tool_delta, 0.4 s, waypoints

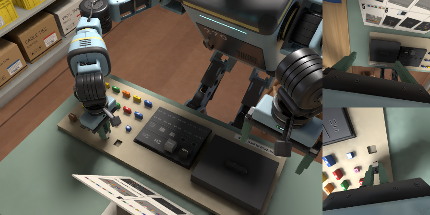R -204 774 555, 0 100 0, -52 0 -85, 14. L 210 534 327, 0 100 0, -79 0 62, 110. Camera 819, -2 76 64, 100 3 0

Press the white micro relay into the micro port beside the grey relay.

R508497468500500500486 L500500500500500500500
